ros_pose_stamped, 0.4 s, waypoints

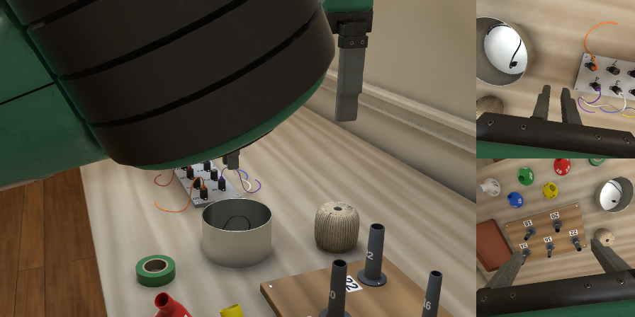R 572 -172 331, 0 0 -100, 0 100 0, 110. L 550 176 119, 0 0 -100, -10 100 0, 18. Camera 349 -671 473, 23 90 -37, 97 -25 -1
right_pose: {position: {x: 0.5723, y: -0.1722, z: 0.3315}, orientation: {x: 0.000, y: -1.000, z: 0.000, w: 0.001}}
right_gripper: {position: 0.1100}
left_pose: {position: {x: 0.5500, y: 0.1757, z: 0.1188}, orientation: {x: -0.049, y: 0.999, z: -0.002, w: 0.002}}
left_gripper: {position: 0.0179}

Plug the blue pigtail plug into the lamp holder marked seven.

right_pose: {position: {x: 0.5723, y: -0.1724, z: 0.3313}, orientation: {x: 0.000, y: -1.000, z: 0.001, w: 0.001}}
left_pose: {position: {x: 0.5482, y: 0.2814, z: 0.1168}, orientation: {x: -0.048, y: 0.999, z: 0.001, w: 0.000}}
left_gripper: {position: 0.0314}
